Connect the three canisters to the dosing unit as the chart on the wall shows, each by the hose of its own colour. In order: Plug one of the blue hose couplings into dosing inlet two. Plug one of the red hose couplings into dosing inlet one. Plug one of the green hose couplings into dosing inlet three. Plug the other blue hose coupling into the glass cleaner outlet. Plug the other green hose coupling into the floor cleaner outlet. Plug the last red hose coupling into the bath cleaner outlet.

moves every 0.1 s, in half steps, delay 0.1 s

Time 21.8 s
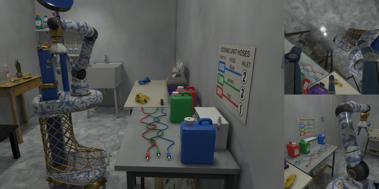C516 R377545533501600500471500596142t500418647i571541647m429541647e406495609

hold
B501497498
B502490494
B504481488
B506471481
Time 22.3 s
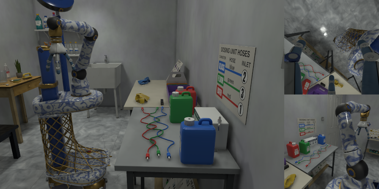C516 R377545531501600500472500596142t500418647i571541647m429541647e407495606

B508463475
B510455471
B511449467
B511445464
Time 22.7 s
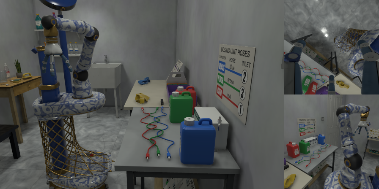C516 R378545514501600500480500598142t500418647i571541647m429541647e412495589

B511442462
B512440461
B512441462
B511444464
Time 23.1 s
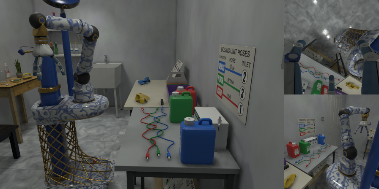C516 R376545489501600500491500600142t500418647i571541647m429541647e418495560

B510449466
B509454470
B508461475
B507470480
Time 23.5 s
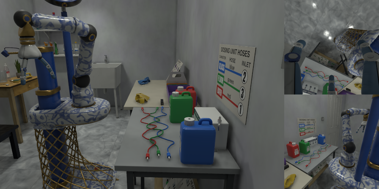C516 R372545468501600500501500600142t500418647i571541647m429541647e421495534

B505480486
B502489493
hold
hold
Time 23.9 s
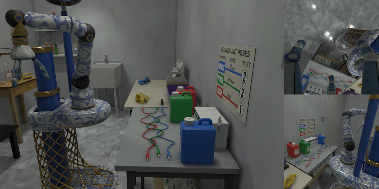C516 R370545461501600500504500600142t500418647i571541647m429541647e421495522

hold
hold
hold
R502500501
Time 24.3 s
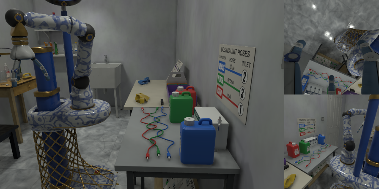C516 R370545461501600500504500600142t500418647i571541647m429541647e422495523

R517508501500498500500t500506500i495497500m505497500
R535516500498496501500t500512500i490494500m510494500
R559524502496488499500i490494500m510494500
R576532503492480500500t500509499i491495499m509495499
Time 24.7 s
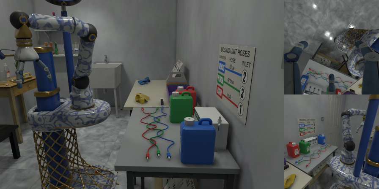C516 R375547461501600499502501600131t500427647i564537647m436537647e424494525

R588540504490474501500t500506500i491495500m509495500
R597544506488470501500t500506500i490495500m510495500
R601544504488468503500t500506500i490494500m510494500
R601544504488470503500t500507500i490494500m510494500
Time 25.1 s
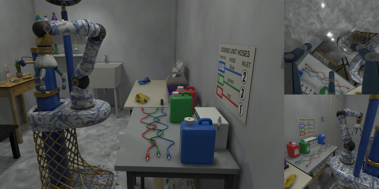C516 R395556462500600491482509598109t500435647i553531647m447531647e433494537

R601544504488470503500t500507500i490494500m510494500
R599544505488470503500t500508500i490494500m510494500
R599544505488470503500t500508500i490494500m510494500
R601544504488470503500t500509500i490494500m510494500
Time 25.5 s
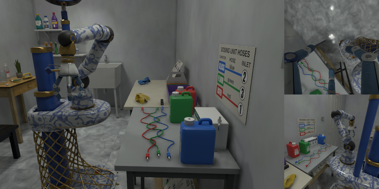C516 R416566463500599483460516590085t500444647i541524647m459524647e442497549

R602544506489470505500t500509500i489494500m511494500
R601546504487470506500t500509500i495497500m505497500
R599546505488470508500t500512500i495497500m505497500
R599544505488470508500t500512500i497498500
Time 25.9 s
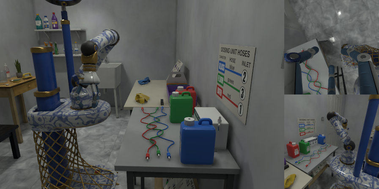C516 R438576463500597474440520577063t500455647i532518647m468518647e449501558

R601544504488472508500t500503499i494497498m506497498
R601546502488472508500t500515495i478488491m522487491
R601546502488470508500t500504500i499500500m501500500
R601546502488470510500t500511498i491494497m509495497
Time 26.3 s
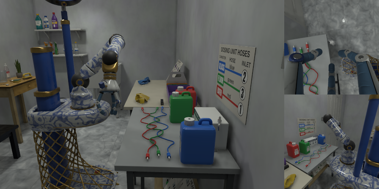C516 R460586464499594466424521561036t500468644i520512643m480511643e456507564

R601546504488472510500t500497502i511506504m489506504
R601548504488472510500m492504502
R601546502487472512500t500495502
R600548501487472512500t500498501e538560510
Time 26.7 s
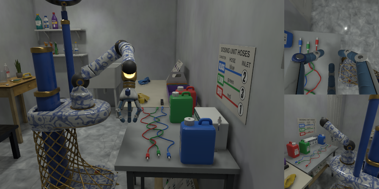C516 R481596465499591458411518542046t500468646i526515646m474515646e464516568

R600550501489472512500e537564506
R598550499489472513500
R597552497487472514500
R595554496487474514500
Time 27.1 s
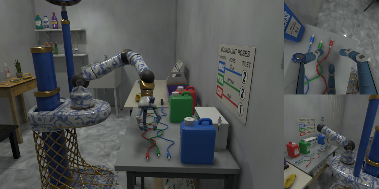C516 R502607465498587450403510521050t500467647i528516646m471516646e472531569

R584550495489476512500
R569546493491480511500
R547538489494484508500
R527530486495488505500
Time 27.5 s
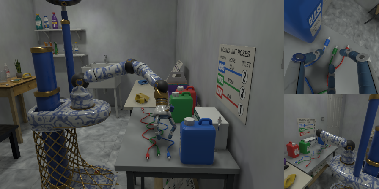C516 R519618463498583444400501505050t500467647i528516646m471516646e477545567

R511514488
hold
R500500500
hold
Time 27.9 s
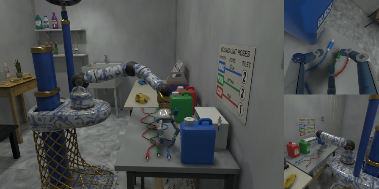C516 R521620462499582443400500501050t500467647i528516646m471516646e479549564

Rt500499500i492495500m509495500
Ri489494502m511494502
Rm511494502
Ri489494501m511494501
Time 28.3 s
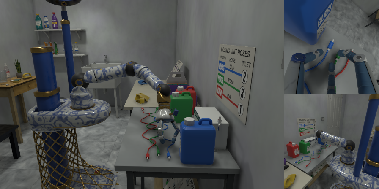C516 R521621462499582443400500501040t500466647i522512648m478512648e479549564

Ri487492498m513492498
Rm511494498
hold
hold
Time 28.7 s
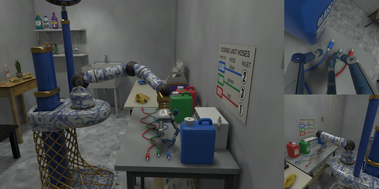C516 R521621462499582443400500501019t500466647i508505646m492505647e479549564

hold
Ri499500500
hold
hold
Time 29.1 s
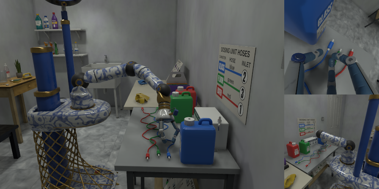C516 R521621462499582443400500501018t500466647i508504646m493504647e479549564

hold
hold
R499498498
hold
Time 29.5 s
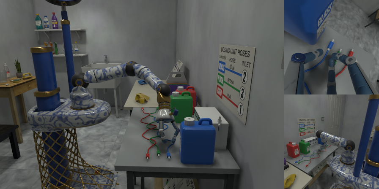C516 R521620462499582443400500501018t500466647i507504646m492504647e479549564

hold
hold
R497510490
R496520478
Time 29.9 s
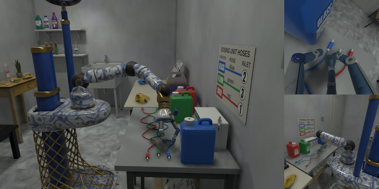C516 R521621461499582443400500501018t500466647i507504646m492504647e479550563

R496532470502500501500
R495538468
R496536470
R497532476
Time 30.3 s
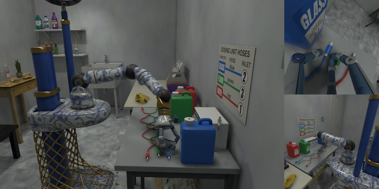C516 R520628455499583444400499502018t500466647i507504646m492504647e479553558

R499524484
R499516488
R500508494
Rm498500501
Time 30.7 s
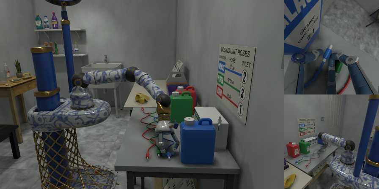C516 R520632452499583444400499501017t500466647i508504647m495503645e480556554

Rm496501503
Rm494501504
Rt500503500i497499500m500500501
Rt500505500i495498500m501499501
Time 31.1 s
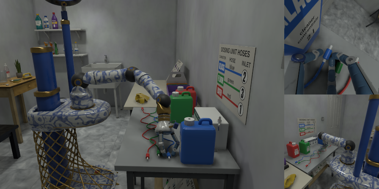C516 R520632452499583444400500501017t500466647i509504647m495503646e480556554

hold
Rt500505500
Rt500505500
Rt500505500
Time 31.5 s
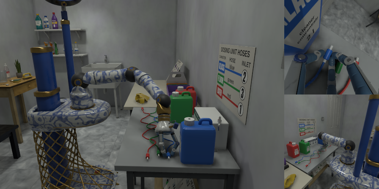C516 R520632452499583444400500501012t500472647i509503649m496503646e480556554

Rt500514495i477488485m517490488
Rt500528485i462480464m532481468
Rt500537475i455476444m540476449
Rt500536476i456477446m539477451
